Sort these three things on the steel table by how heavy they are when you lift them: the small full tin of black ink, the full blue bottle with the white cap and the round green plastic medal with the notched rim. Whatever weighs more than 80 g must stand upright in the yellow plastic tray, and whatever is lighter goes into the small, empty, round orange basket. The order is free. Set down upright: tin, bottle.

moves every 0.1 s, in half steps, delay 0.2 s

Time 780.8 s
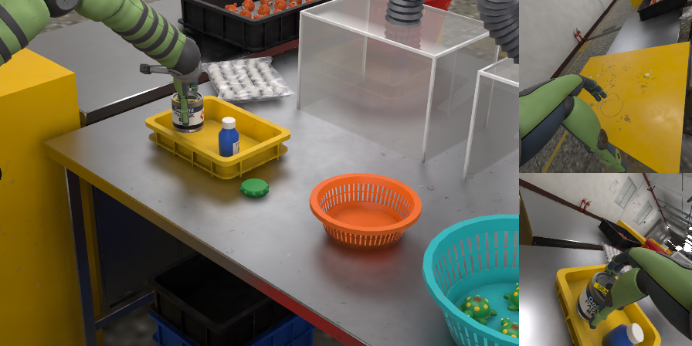C529 R462713710502597525508475596074t514495647i523585644m506585644e413609609 L293672698500600500498500400118t515527641i523390644m506390644e237572606

R524572544e503590548
R513562521
R506546508
R501528501
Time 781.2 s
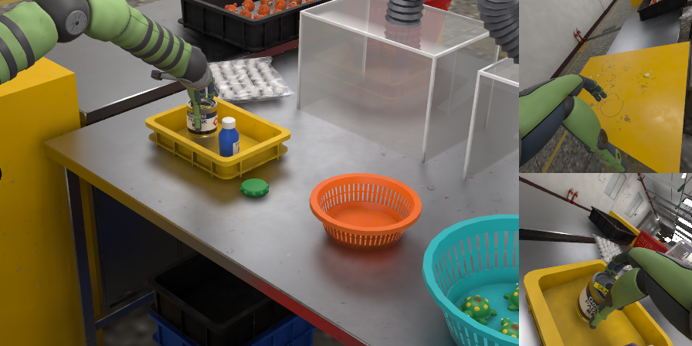C529 R468724722504597525518475595074t514495647i523585644m506585644e412625620 L293672699500600500498500400118t515527641i523390644m506390644e237572606

hold
hold
R497496497
hold
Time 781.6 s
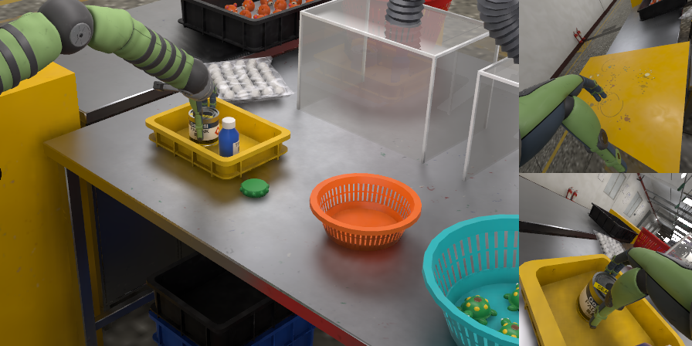C529 R469730723505597525518474595074t514495647i523585644m506585644e413631622 L293672698500600500498500400118t515527641i523390644m506390644e237571606

hold
R499498499t501520503i499484497m500490497
Rt500507501i500495499m500497499
Rt500499501i500501500m500501500
Rt500500499i500501500m500501500
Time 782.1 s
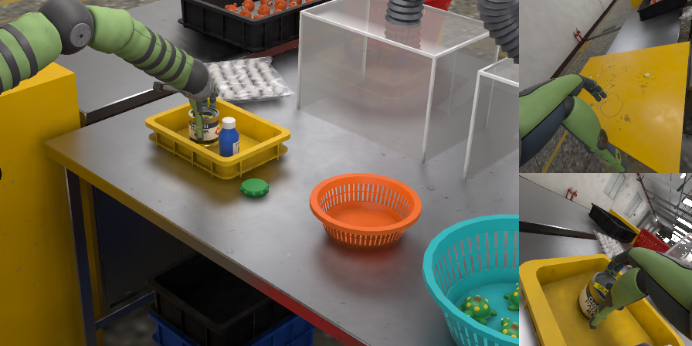C529 R469730723505597526518474595075t514495647i523585644m506585644e413631622 L293672698500600500498500400118t515527641i523390644m506390644e237572606

R497496497i500501500m500501500
Rt500496498i500502500m500502500
Rt501494499i499507500m500507500
Rt501494499i499511500m500512499
